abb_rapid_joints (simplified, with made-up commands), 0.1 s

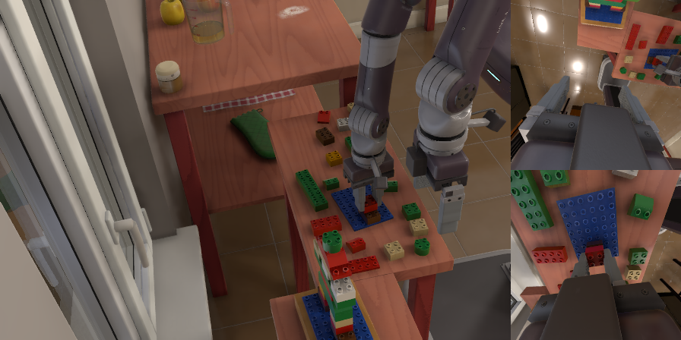R joints -36 64 25 80 0 11 117, 379 38 810, 0 0 -100, -99 -16 0, 30. L joints 23 15 22 117 0 26 -23, 352 311 1059, 0 0 -100, 0 -100 0, 94. Torso joints 829. Base. Camera 656 958 1759, -3 -75 -65, -98 15 -12
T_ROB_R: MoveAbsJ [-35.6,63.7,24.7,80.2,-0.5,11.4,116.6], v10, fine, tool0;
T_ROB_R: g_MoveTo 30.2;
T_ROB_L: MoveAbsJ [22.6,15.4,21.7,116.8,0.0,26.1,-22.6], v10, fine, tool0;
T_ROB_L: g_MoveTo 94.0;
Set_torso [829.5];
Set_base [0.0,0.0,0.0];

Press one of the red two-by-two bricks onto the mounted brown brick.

T_ROB_R: MoveAbsJ [-35.5,63.0,24.9,80.9,-0.3,11.1,116.4], v30, fine, tool0;
T_ROB_R: g_MoveTo 20.8;
T_ROB_L: MoveAbsJ [22.6,15.3,21.8,117.0,0.1,25.9,-22.6], v10, fine, tool0;
